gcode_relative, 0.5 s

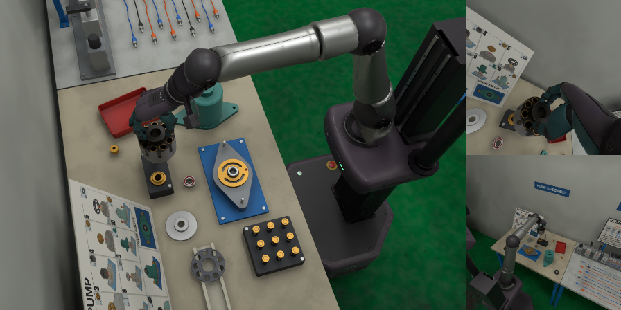R 668 0 1122, 1 0 -100, 98 -20 1, 39, tips 16 19 124, 24 74 126, 5 73 126, -10 42 56, -22 42 51. Base. Camera 686 576 2022, -17 -46 -87, -96 28 4

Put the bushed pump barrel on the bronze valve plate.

G91 G1 X-91.3 Y19.4 Z-39.0 A0.1 B0.3 C0.5 S24.1
